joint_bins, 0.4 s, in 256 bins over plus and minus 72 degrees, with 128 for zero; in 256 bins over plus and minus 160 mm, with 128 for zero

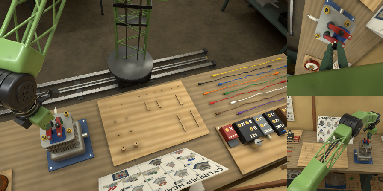R joints 17 64 51 0 66 -168, 1090 -312 250, -1 0 -100, 48 88 0, 13. Torso joints 853. Base. Camera 1339 -40 864, -53 9 -85, 4 100 9

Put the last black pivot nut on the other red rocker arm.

128 128 128 128 128 128 1 128 128 128 128
